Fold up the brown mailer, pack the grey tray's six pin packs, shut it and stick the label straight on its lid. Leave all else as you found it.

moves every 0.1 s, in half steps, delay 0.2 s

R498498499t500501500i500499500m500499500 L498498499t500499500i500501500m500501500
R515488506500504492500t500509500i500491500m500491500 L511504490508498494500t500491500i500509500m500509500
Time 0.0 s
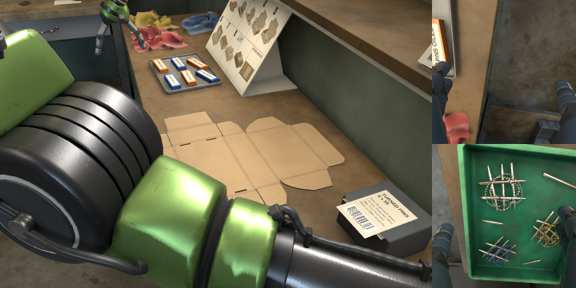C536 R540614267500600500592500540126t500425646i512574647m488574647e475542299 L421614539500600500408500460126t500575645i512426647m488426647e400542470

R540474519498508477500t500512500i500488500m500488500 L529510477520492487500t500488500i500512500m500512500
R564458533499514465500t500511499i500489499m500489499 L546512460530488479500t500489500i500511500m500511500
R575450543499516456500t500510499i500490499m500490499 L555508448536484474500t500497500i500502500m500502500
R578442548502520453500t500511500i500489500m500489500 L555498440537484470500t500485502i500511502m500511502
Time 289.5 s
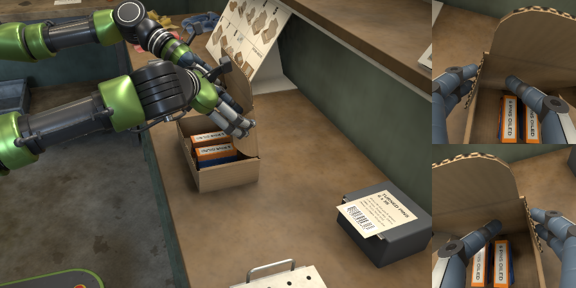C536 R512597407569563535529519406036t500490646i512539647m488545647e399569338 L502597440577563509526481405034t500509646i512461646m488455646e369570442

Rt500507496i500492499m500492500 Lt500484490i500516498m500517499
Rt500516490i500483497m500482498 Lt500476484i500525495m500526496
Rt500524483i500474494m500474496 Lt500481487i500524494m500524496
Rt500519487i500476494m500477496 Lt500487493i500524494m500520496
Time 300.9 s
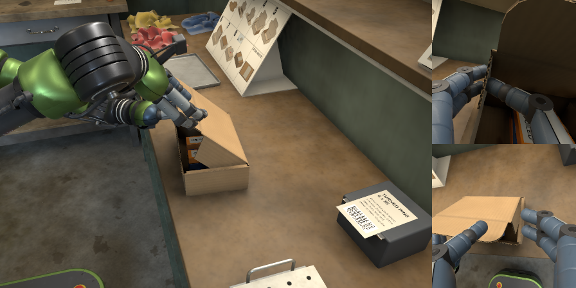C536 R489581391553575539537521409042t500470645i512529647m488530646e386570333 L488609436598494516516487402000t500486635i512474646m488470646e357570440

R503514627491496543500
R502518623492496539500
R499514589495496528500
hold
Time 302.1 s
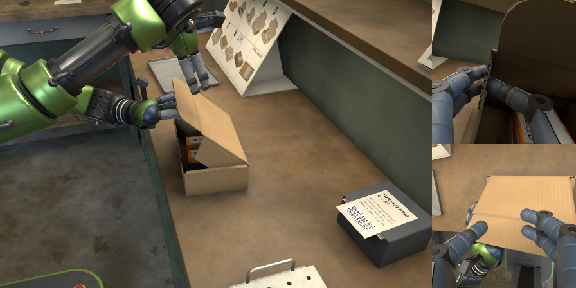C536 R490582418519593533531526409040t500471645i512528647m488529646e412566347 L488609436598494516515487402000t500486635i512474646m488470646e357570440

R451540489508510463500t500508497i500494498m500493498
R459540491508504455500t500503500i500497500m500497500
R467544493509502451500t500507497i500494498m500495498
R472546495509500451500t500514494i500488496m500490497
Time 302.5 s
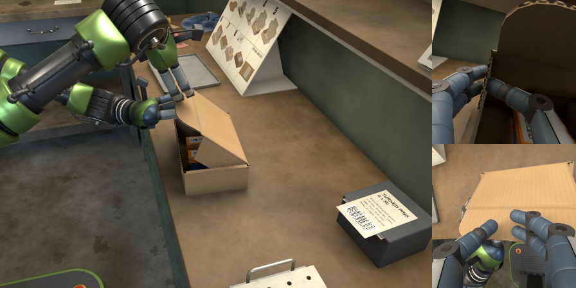C536 R483588416532589532524525406013t500485645i512515647m488515647e398569340 L488609436598494516515487402000t500486635i512474646m488470646e357570440

R479544494508500455500t500519491i500485494m500487495
R485532496506500460500t500511495i500491496m500495498 Lt500486488i500520494m500520495
R493500496505500472500t500489506i500508504m500509505
R499474498t500488506m500510506
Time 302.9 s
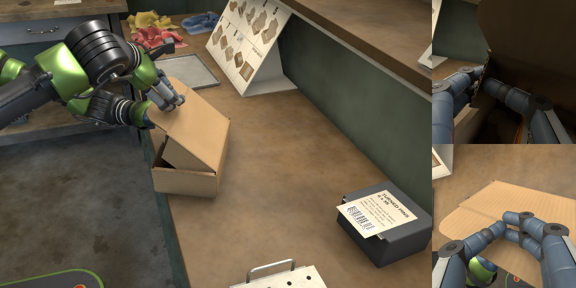C536 R479594416553577536530523407000t500497640i512505643m488505642e384570331 L488609436598494516515486402000t500485634i512475646m488471646e357570440

R502470499i500507503m500512506
R502476501t500496501m500505502
Rm500501500
Rm500499499 Lt500487489i500521493m500520494
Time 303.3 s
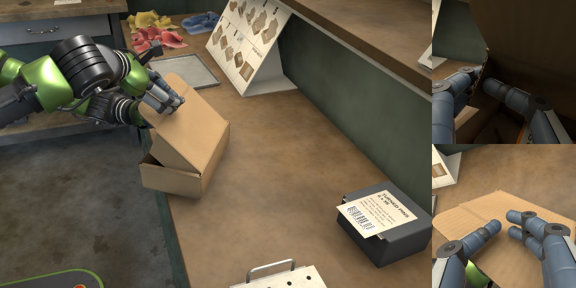C536 R478593415562569537532521408008t500487645i512512647m488513647e380570329 L488609436599494516515487402000t500485634i512475647m488472646e357570440

hold
hold
R490468491497498495500t500496500i500504500m500504500
R484442483494494492500t500487500i500513500m500512500
R473438476486486484500t500484500i500517500m500516500
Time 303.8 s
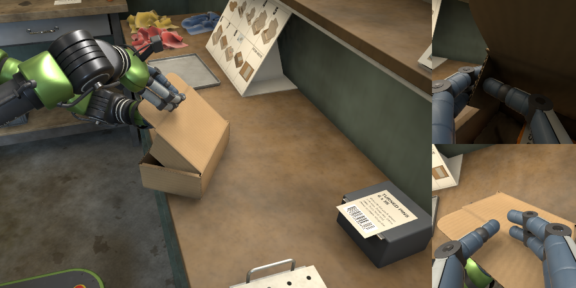C536 R479591415562569538532521408010t500486645i512513647m488513647e380570329 L488609436599494516515487402000t500485634i512475647m488472646e357570440

R469454475481480478500i500513500
R467472477477476471500
R466484479473474468500
R464490480473474468500
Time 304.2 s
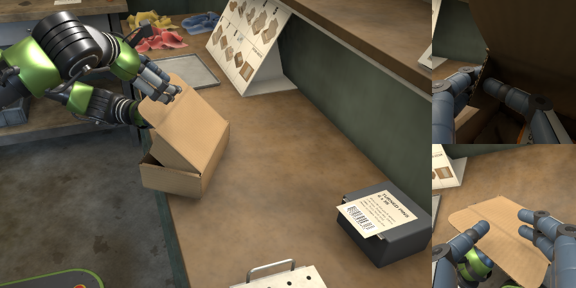C536 R476583413565567537539513409039t500471646i512527647m488527647e378569327 L488609436599494516515487402000t500485634i512475647m488472646e357570440

R464490480473472468500 Lt500488490
R464492480473472468500
R466492479473472470500
R466492479471474468500
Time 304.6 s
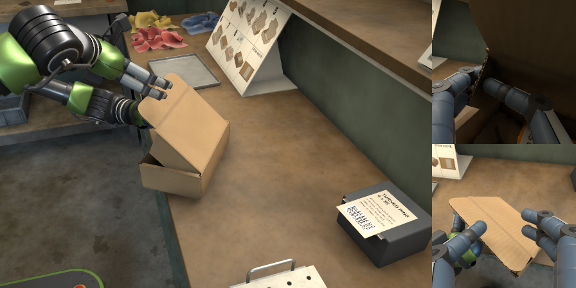C536 R471581409570560538552493415044t500469645i512530647m488530647e374569324 L488609436599494516515487402000t500485634i512475647m488472646e357570440

R466492479473474468500
R466494479473474468500
R468496479473472468500
R470500482471472469500
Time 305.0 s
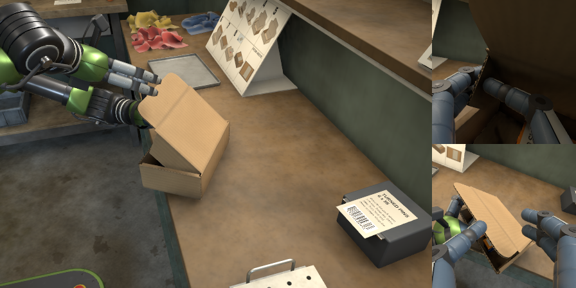C536 R465580406574553540561471426044t500469645i512530647m488530647e369567320 L488609436599494516515487402000t500485634i512475647m488472646e357570440

R472506482471474469500
R476512483473474468500
R477518484473474468500
R479522484473472468500
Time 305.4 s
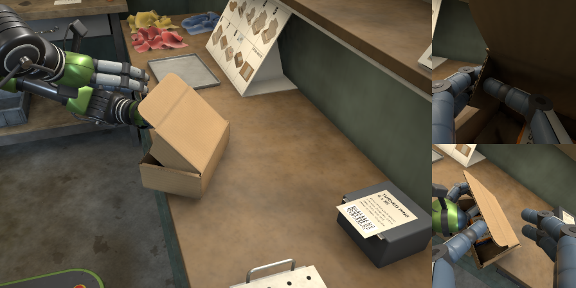C536 R461579403577547544564450442044t500469645i512530647m488530647e365566315 L488609436599494516515487402000t500485634i512475647m488472646e357570440

R481524487473472468500 Lt500488491i500521492
R483526487473472468500
R483526487473474468500
R490528491473474470500
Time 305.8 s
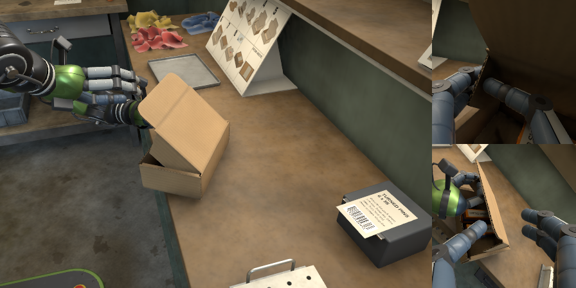C536 R458582401577540549561432460044t500469645i512530647m488530647e361564311 L488609436599494516515487402000t500485634i512475647m488472646e357570440

R500530500474476472500
R517528513482484481500
R533526525
R543522532
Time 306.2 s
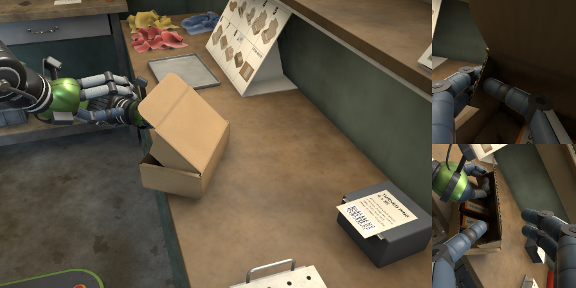C536 R456587399576534555553418479044t500469645i512530647m488530647e358562309 L488609436599494516515487402000t500485634i512475647m488472646e357570440

R545520535
R533514525
R519508515500500500500
hold
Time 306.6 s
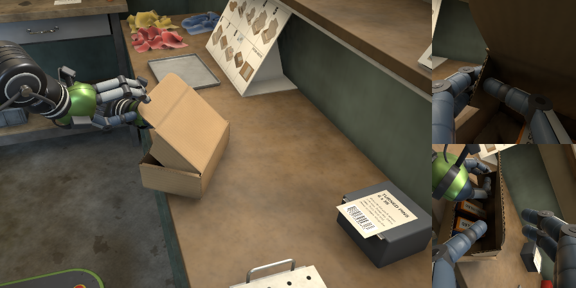C536 R462591404576533557549414484044t500469645i512530647m488530647e364565313 L488609436599494516515487402000t500485634i512475647m488472646e357570440

R500500500
Lt500489492i500522492
hold
Rt500504500i500495500m500495500
R502502499501500502500t500505500
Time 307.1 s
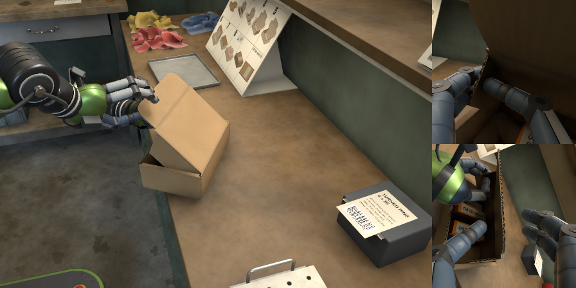C536 R464592406576533557549414484044t500469645i512530647m488530647e366566315 L488609436599494516515487402000t500485634i512475647m488472646e357570440

R504504499502500507500t500505500i500495500m500495500
Rt500505500i500495500m500495500
Rt500505500i500495500m500495500
R500500500t500505500i500495500m500495500
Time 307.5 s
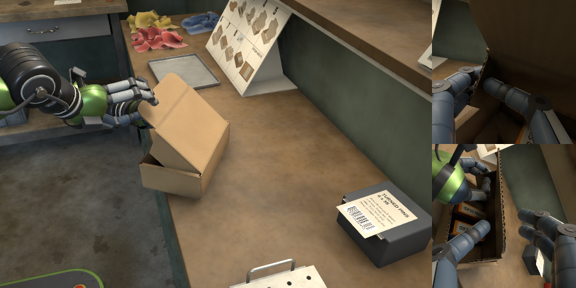C536 R465592405575534557551415484034t500474645i512525647m488525647e366566316 L488609436599494516515487402000t500485634i512475647m488472646e357570440

Rt500505500i500495500m500495500
Rt500505500i500495500m500495500
Rt500505500i500495500m500495500
Rt500505500i500495500m500495500
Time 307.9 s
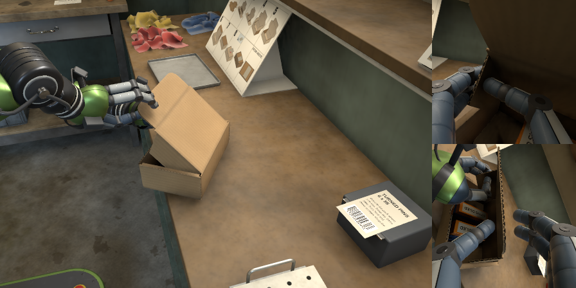C536 R465592405575535557552416483022t500480645i512519647m488519647e366566316 L488609436599494516515487402000t500485634i512475647m488472646e357570440

Rt500505500i500495500m500495500
Rt500505500i500494500m500494500
Rt500505500i500494500m500494500
Rt500505500i500494500m500494500
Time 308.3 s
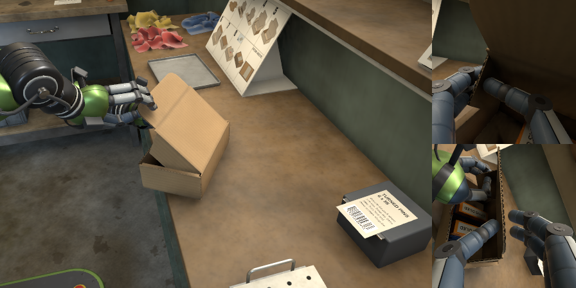C536 R465592405575535557552416483010t500486645i512513647m488513647e366566316 L488609436599494516515487402000t500485634i512475647m488472646e357570440

Rt500505500i500494500m500494500
Rt500503499i500497499m500498499
Rt500510494i500491495m500493496
Rt500517490i500485492m500488493
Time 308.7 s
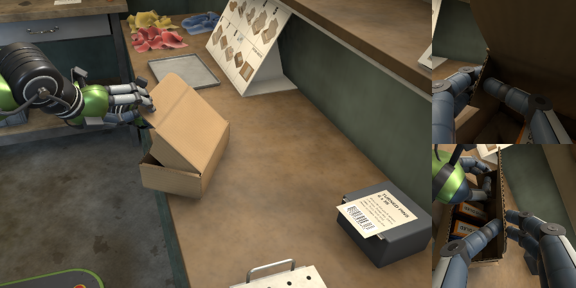C536 R465592405574535557552416483000t500490646i512509648m488507647e366566316 L488609436599494516515487402000t500485634i512475647m488472646e357570440

Rt500519489i500483491m500487493
Rt500519490m500487494
hold
Lt500490493
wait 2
R503498495500496500500
R508498492500490500500
R518500486498484499500
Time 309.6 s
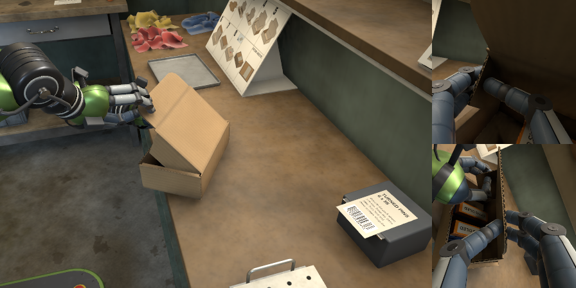C536 R465593406575535557552416483000t500492644i512508646m488505646e366566317 L488609436599494516515487402000t500485635i512475647m488472646e357570440

R526500482498480499500
R536500481498474499500
R541500480500470500500
R547500479500468500500
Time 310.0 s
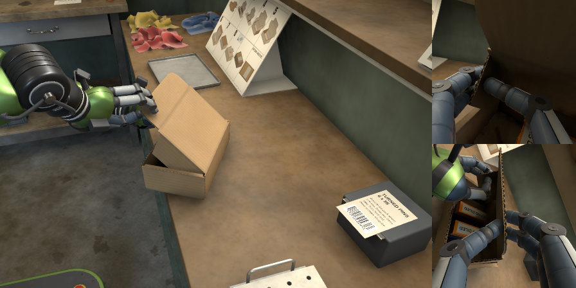C536 R467592404570535562553416487000t500492644i512508647m488505645e366567320 L488609436599494516515487402000t500485635i512475647m488473646e357570440

R551500480500466500500
R555500481500464500500
R556500484500464500500
R557500488500464500500i500482491m500488494
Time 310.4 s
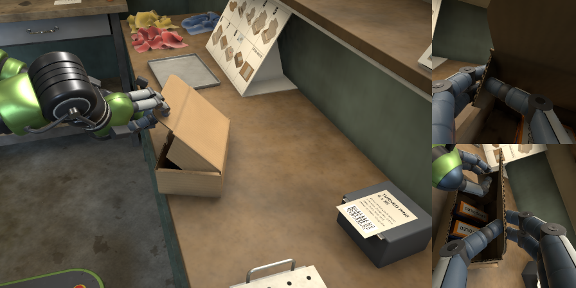C536 R473592401559535573554416496000t500492644i512508646m488505645e371568327 L488609436599494516515487402000t500486635i512476647m488472646e357570440

R554500492498466499500 Lt500488491
R549498494498468499500
R544498497498472499500 Lt500487489i500520492
R537498500500478500500
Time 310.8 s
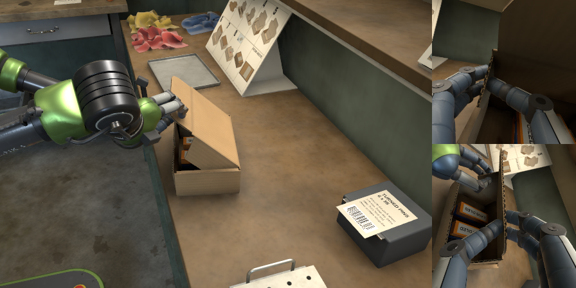C536 R482592399544535583554416507000t500492644i512508647m488505645e384570333 L488609436598494516515487402000t500487637i512476647m488472646e357570440

R529498499500482500500
hold
Rm500489495 Lt500485488
R503500503
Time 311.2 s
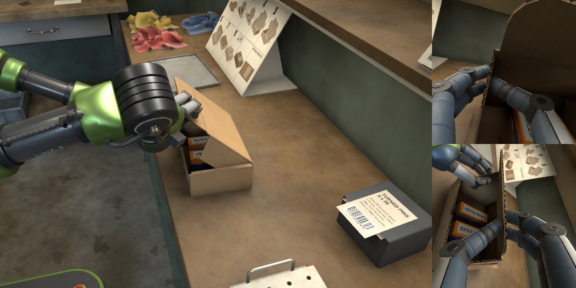C536 R487592399532535588553416514000t500492644i512508647m488505645e395570335 L489609436598494516515487402000t500488637i512476647m488472646e357570440

hold
hold
R499502502501500490500
R498506501503500480500 Lt500484487
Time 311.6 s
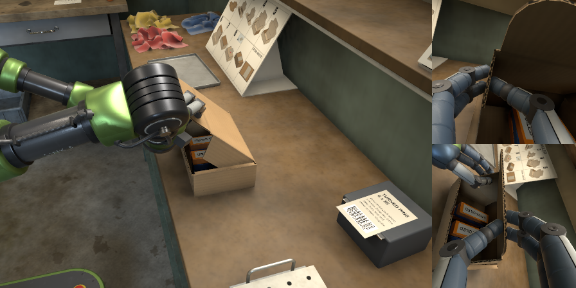C536 R488592399529535589553416515000t500492644i512508647m488505645e397569336 L489609436598494516515487402000t500488637i512476647m488472646e357570440

R494510500506500470500
R490514499507500465500
R490516499509500459500t500518491i500481490
R490518499509500457500
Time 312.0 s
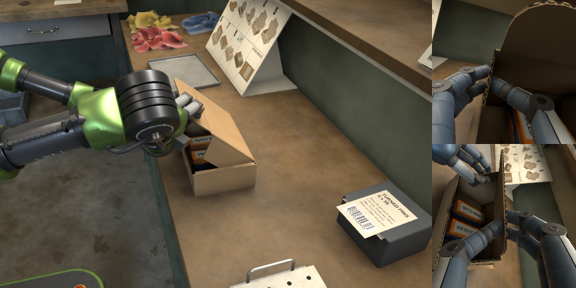C536 R488593398532530590544411514000t500492644i512508647m488505645e394570335 L488609436598494516515487402000t500488637i512476647m488472646e357570440

R492520500510502455500
R492520500510502455500t500517491i500479489m500490495
R494522500509502457500
R496522501511500457500 Lt500483486i500520493m500519494
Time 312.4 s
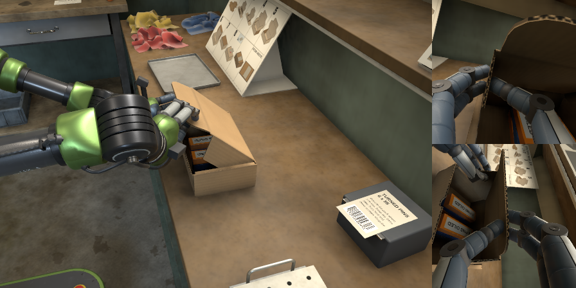C536 R487595398538517591523403508000t500493644i512510647m488505645e386570333 L488609436598494516515487402000t500488637i512476647m488472646e357570440

R498522501511500457500
R498522501510502455500
R499522502510502455500
R499522502509502457500t500516492i500477488
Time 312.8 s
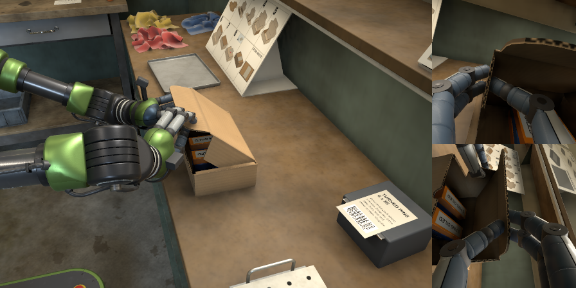C536 R486598398539502592501400502000t500493644i512510647m488505645e380570332 L488609436598494516515487402000t500488637i512475647m488472646e357570440

R501522502509502459500
R501520502508502461500
R503520503508502463500
R503518503507502465500
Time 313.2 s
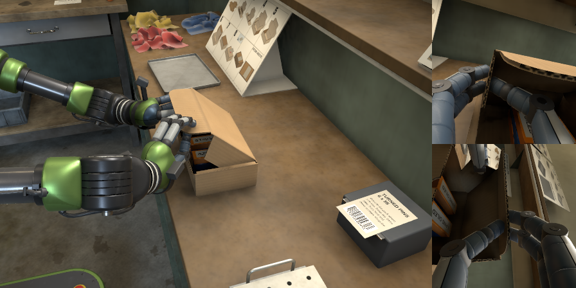C536 R486600398538488591478403496000t500493644i512510647m488505645e378570332 L488609436598494516516487402000t500488637i512475647m488471646e357570440

R505516503506502469500
R505512503505502474500
R503508503503502482500 Lt500482485i500520493m500520494
hold
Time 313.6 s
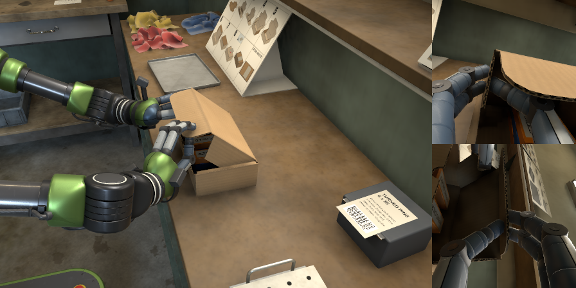C536 R486603398535477591461408492000t500493644i512510647m488506645e380570332 L488609436598494516516487402000t500488637i512475647m488471646e357570440

hold
hold
hold
hold
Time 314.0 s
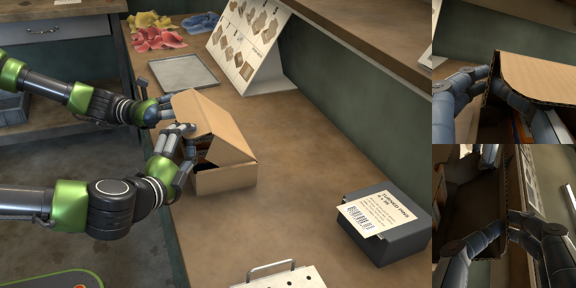C536 R487603398534474590455411491000t500493644i512510647m488506645e381570332 L488609436598494516516487402000t500488637i512475647m488471646e357570440

R503504503503500490500
R503508503505500483500
R505512503507500475500t500515493i500477488m500489496
R505514503505502472500
R507512504506502470500 Lt500482484i500519493
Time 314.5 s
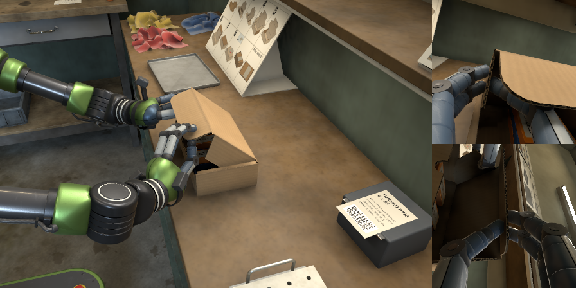C536 R487604398533470590451413489000t500493644i512510647m488506645e382570333 L488609436598494516516487402000t500488637i512475647m488471646e357570440

R507512504505502472500
R507508504506502477500
R505506503
R499502502501500498500
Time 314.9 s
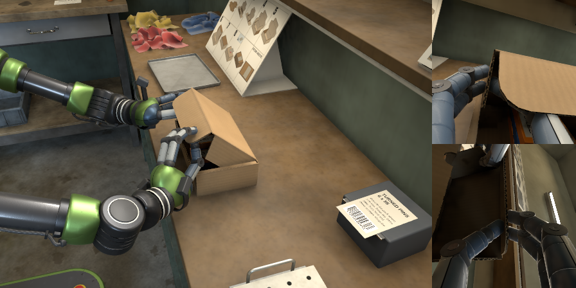C536 R488605398528462588439422486000t500493644i512510647m488506646e387570334 L488609436598494517516487402000t500488637i512475647m488471646e357570440

R498496501494500513500
R494490500491500527500i500476487
R492486500488500536500
R490482499489500541500
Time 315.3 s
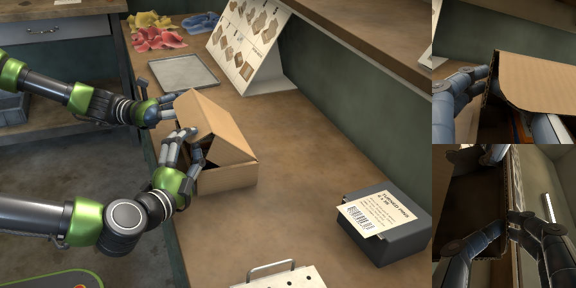C536 R488606398528462588439422486000t500493644i512510647m488506646e389570334 L488609436598494517516487402000t500488637i512475647m488471646e357570440

R492480500489500541500
R494482500488502536500
R496484501490502530500 Lt500482483
R496490501492502521500
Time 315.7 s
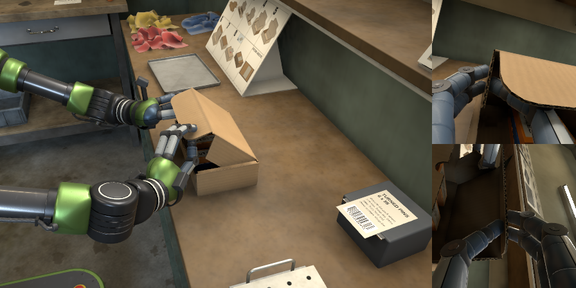C536 R487603398534474590456411490000t500493644i512509646m488506646e382570333 L488609436598494517516487402000t500488637i512475647m488471646e357570440

hold
R498496501
hold
hold
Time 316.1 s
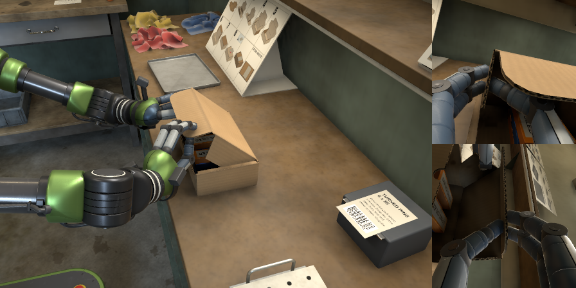C536 R487602398538481591467406494000t500493644i512509646m488506646e379570332 L488609436598494517516487402000t500488637i512475647m488471646e357570440

hold
Lt500486488i500515496m500515497
Lt500495496i500505499m500505499
Lt500501500i500499500m500499500
Lt500502500i500498500m500498500
Lt500503500i500497500m500497500
Lt500504500i500497500m500497500
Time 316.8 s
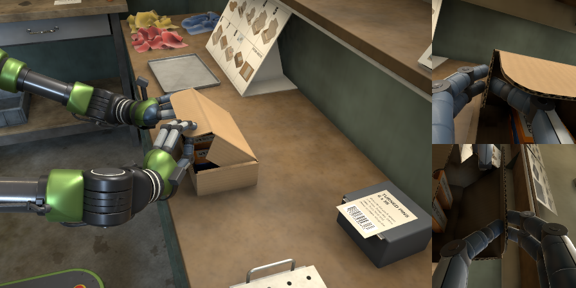C536 R487602398538481591467406494000t500493644i512509646m488506646e379570332 L488609436598494516515487402000t500489637i512473647m488469647e357570440

Lt500526506i500489500m500489500
Lt500535508i500489500m500488500
Lt500532506i500494500m500493500
Lt500519503i500500499m500500499
